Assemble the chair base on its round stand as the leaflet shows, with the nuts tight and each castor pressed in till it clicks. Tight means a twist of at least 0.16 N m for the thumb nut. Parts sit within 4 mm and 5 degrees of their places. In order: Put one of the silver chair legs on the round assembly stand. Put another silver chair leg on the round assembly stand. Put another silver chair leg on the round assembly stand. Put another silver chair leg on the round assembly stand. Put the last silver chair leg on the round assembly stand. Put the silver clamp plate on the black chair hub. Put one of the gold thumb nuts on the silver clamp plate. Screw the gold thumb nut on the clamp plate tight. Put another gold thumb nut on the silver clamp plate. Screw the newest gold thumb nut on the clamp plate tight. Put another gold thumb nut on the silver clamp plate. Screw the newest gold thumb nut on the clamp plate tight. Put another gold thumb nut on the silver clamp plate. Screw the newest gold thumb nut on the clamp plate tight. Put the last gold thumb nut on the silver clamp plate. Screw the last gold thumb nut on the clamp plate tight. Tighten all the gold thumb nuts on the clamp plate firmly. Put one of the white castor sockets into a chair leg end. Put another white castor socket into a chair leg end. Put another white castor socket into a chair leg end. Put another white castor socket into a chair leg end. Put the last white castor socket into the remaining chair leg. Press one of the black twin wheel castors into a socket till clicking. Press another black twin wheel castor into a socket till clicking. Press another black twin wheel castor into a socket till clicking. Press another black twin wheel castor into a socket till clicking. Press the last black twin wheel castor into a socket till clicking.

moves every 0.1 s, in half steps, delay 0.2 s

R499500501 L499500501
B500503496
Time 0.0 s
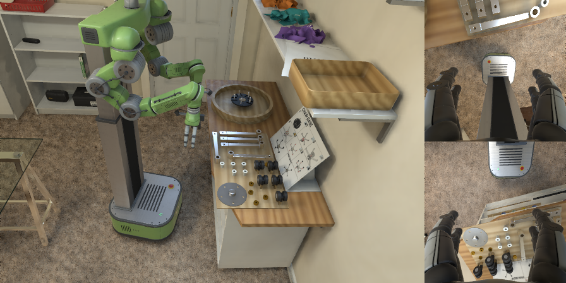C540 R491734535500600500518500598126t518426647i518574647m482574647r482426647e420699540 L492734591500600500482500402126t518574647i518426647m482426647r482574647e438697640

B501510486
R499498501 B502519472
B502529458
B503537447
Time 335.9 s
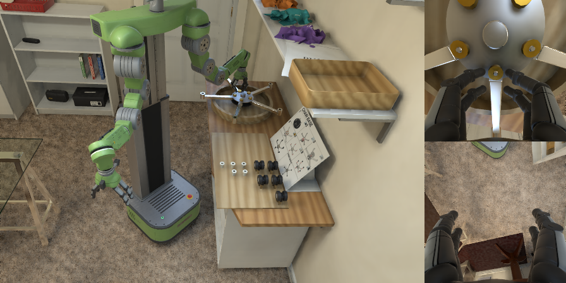C540 R413746447500600500598500479126t518426647i518574647m482574647r482426647e419702521 L568771717500600500405500469034t518525646i518475647m482476646r482524646e520715657

Lt500496499i500507498m500506498r500494498
Lt500488495i500518493m500517493r500483493
L500502500t500477487i500534481m500529483r500471483
Lt500471483i500541474m500534478r500466478
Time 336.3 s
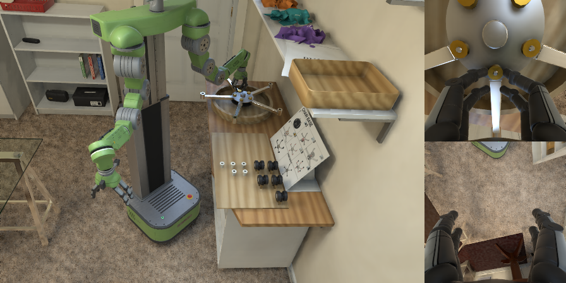C540 R413746447500600500598500479126t518426647i518574647m482574647r482426647e419702521 L568771717500600500405500469023t518519647i518480647m482485646r482515646e520715657

Lt500472485i500540476m500525484r500475484
L499498501501504499500t500470485i500542476m500527484r500474484
L501498501501516499500
L503498503500530500500
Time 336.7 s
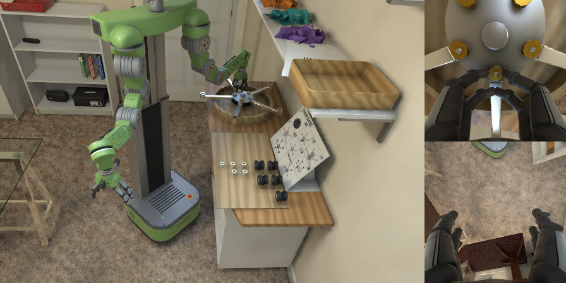C540 R413746447500600500598500479126t518426647i518574647m482574647r482426647e419702521 L568772716500600500405500469019t518518645i518482645m482495640r482505640e520716656

L504498507501538501500
L504498510501538501500
L502498510501524499500
hold
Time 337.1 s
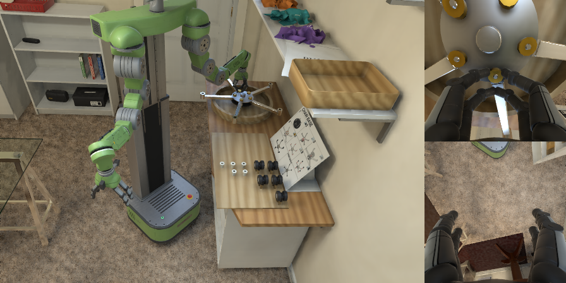C540 R413746447500600500598500479126t518426647i518574647m482574647r482426647e419702521 L569772716500600500400500491016t519516645i518485645m482496641r482505641e521715657

hold
L497500503500500500500
hold
hold
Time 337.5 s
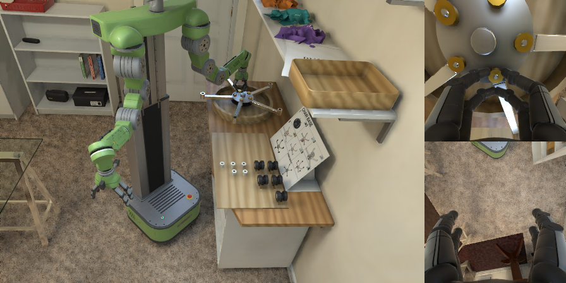C540 R413746447500600500598500479126t518426647i518574647m482574647r482426647e419702521 L569772715500600500400500497015t520515645i518485645m482496641r482505641e521715656

L499500507
Lt499477488i501534480m500523485r500476485
L499498510t499490496i500516494m500510495r500489495
L499498513503502500500t500501500i500500501m500499500r500501500
L499498513t500501500i500499500m500498500r500502500
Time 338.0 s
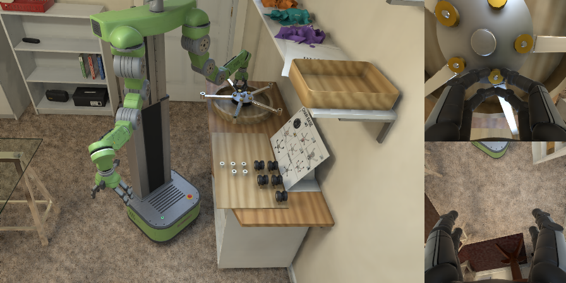C540 R413746447500600500598500479126t518426647i518574647m482574647r482426647e420702521 L569772715500600499400500497015t520515645i518485645m482496641r482505641e521715657

L497498511t500500499i500498500m500497500r500503500
Lt499500500r500503500
Lt499502499i500497499m500495500r500505500
Lt499505500i500495500m500488503r500511503
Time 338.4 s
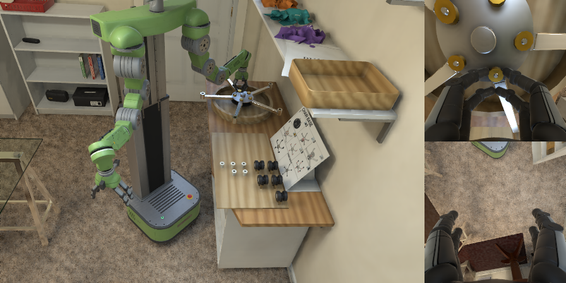C540 R413746447500600500598500479126t518426647i518574647m482574647r482426647e420702521 L569771716500600500400500498022t520519646i518481646m482493642r482508642e521715657

Lt499507500i500494500m500486504r500512504
Lt499504501i500496501m500488504r500511504
Lt499501501
hold
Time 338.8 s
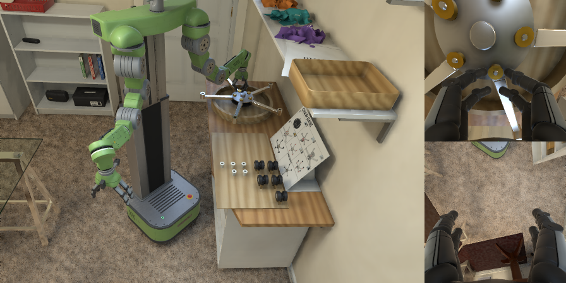C540 R413746447500600500598500479126t518426647i518574647m482574647r482426647e420702521 L569772717500600500400500498032t519525646i518477646m482481645r482519645e521715657

Lt500499500m500498500r500502500
Lm500499500
Lr500501500
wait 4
L499500499
hold
hold
L496502499499486501500
L494502497499470501500
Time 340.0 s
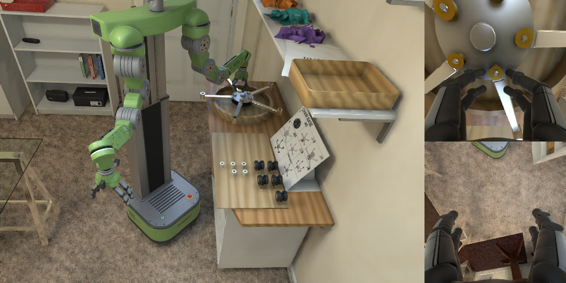C540 R413746447500600500598500479126t518426647i518574647m482574647r482426647e419702521 L569771717500600500400500498033t519525646i518476646m482476646r482524646e521715657

L493502499500464500500i500499501
L492500500500466500500
L494500500500478500500
hold
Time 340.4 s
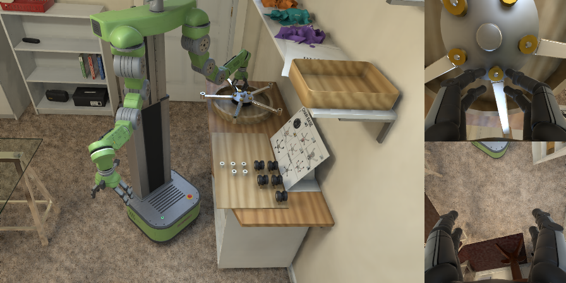C540 R413746447500600500598500479126t518426647i518574647m482574647r482426647e419702521 L569771716500600500403500477033t519525646i518476646m482476646r482524646e520715657

L499502501
hold
Lt500498500i500502500m500502500r500498500
Lt500492500i500508500m500508500r500493500
Lt500489500i500512500m500511500r500489500
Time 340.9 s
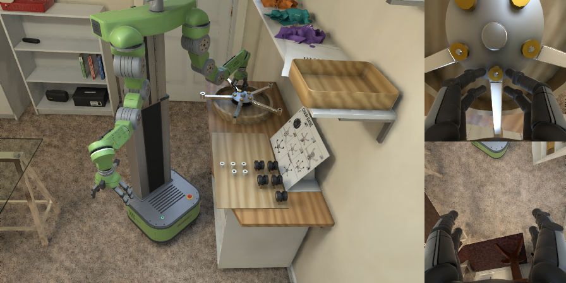C540 R413746447500600500598500479126t518426647i518574647m482574647r482426647e419702521 L568771716500600500404500471033t519525646i518476647m482476646r482524646e520715657

Lt500497500i500503500m500502500r500498500
L497502500t500492497i500512496m500510496r500489496
Lt500481490i500528485m500524487r500476487
Lt500471484i500541474m500537476r500463476
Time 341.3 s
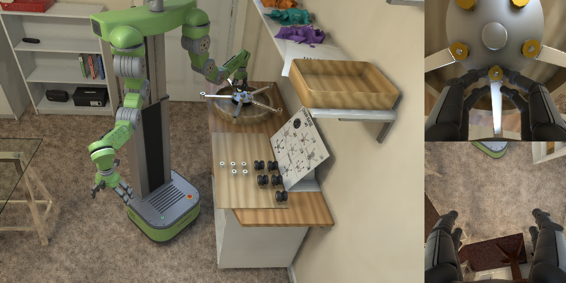C540 R413746447500600500598500479126t518426647i518574647m482574647r482426647e420702521 L568771716500600500404500471023t519519647i518480647m482484646r482516646e520715657

Lm500528482r500472482
Lt500471485i500541476m500527484r500474484
L497498506m500526484
L497498509500502500500
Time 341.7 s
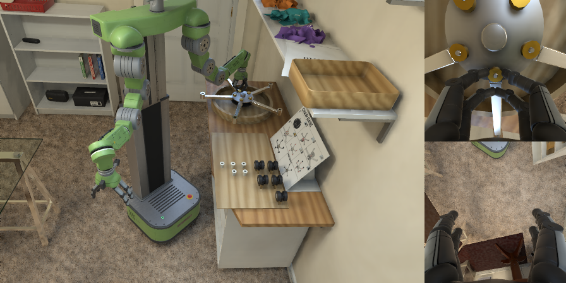C540 R413746447500600500598500479126t518426647i518574647m482574647r482426647e419702521 L568772716500600499404500471016t519516645i518484645m482495640r482505640e520716656

L499498510500516500500
L500498511503530500500
L502498510503538500500
L502498510501538499500
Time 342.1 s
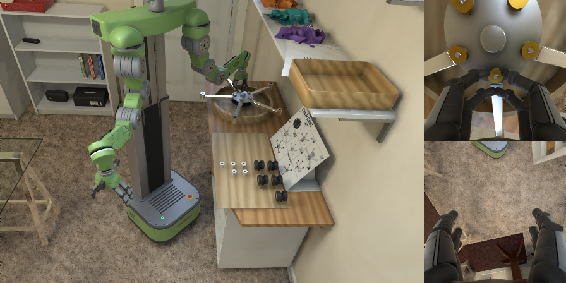C540 R413746447500600500598500479126t518426647i518574647m482574647r482426647e419702521 L569772716500600499402500479016t520516645i518484645m482495641r482505641e521715657

L500498511501524499500
L499498513
hold
L499498513501502501500
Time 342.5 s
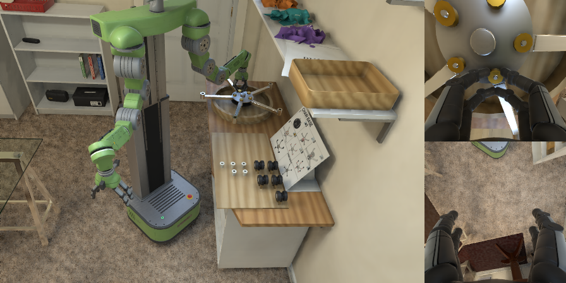C540 R413746447500600500598500479126t518426647i518574647m482574647r482426647e419702521 L569772715500600499400500499015t520515645i518484645m482495641r482505641e521715657

hold
hold
L500500503500500500500t498474486i501540476m500526483
Li501540476
